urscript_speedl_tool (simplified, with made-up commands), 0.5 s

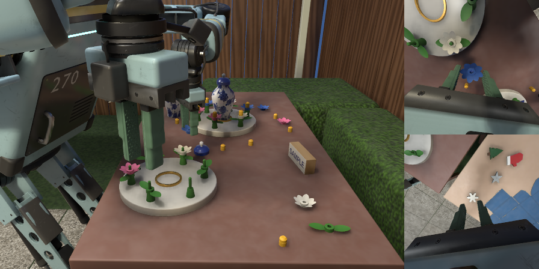R -72 179 353, 0 100 0, 79 0 -62, 27. L -38 362 874, 0 100 0, -43 0 90, 49. Base. Camera 461, 0 40 92, 100 1 0

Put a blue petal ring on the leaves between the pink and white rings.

right: speedl(in_tool([0.000, 0.000, 0.000, 0.00, 0.00, 0.00]), a=5)
right: rq_move(192)
left: speedl(in_tool([0.214, -0.056, 0.004, 0.00, 0.00, 0.04]), a=5)
left: rq_move(147)
set_base([0.000, 0.000, 0.000])
